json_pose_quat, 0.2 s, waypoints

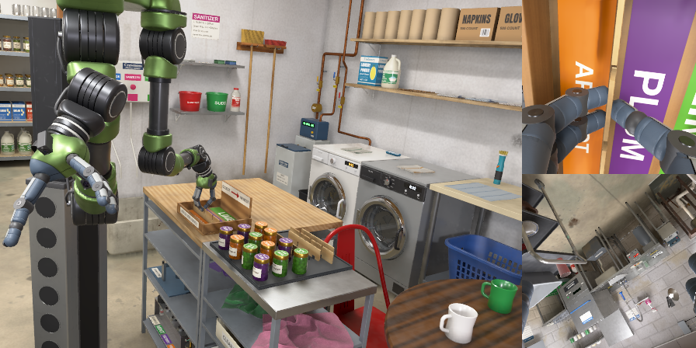R 287 -676 1304, 43 -70 -57, 88 19 43, 126, tips 0 -75 146, 12 74 147, -12 74 147. L 143 565 902, -7 -8 -99, 75 65 -10, 0, tips 0 8 145, 12 -7 146, -12 -7 147. Base. Camera 651 -1230 1549, -14 96 -25, 98 17 8
{"right": {"position": [0.287, -0.676, 1.304], "rotation": [0.450, 0.627, 0.627, -0.109], "gripper": 0.126, "thumb": [0.000, -0.075, 0.146], "index": [0.012, 0.074, 0.147], "middle": [-0.012, 0.074, 0.147]}, "left": {"position": [0.143, 0.565, 0.902], "rotation": [0.017, -0.417, -0.908, 0.050], "gripper": 0.000, "thumb": [0.000, 0.008, 0.145], "index": [0.012, -0.007, 0.146], "middle": [-0.012, -0.007, 0.147]}, "base": [0.000, 0.000, 0.000]}

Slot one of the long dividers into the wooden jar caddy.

{"left": {"position": [0.144, 0.565, 0.901], "thumb": [0.000, 0.010, 0.145], "index": [0.012, -0.009, 0.146], "middle": [-0.012, -0.009, 0.147]}}
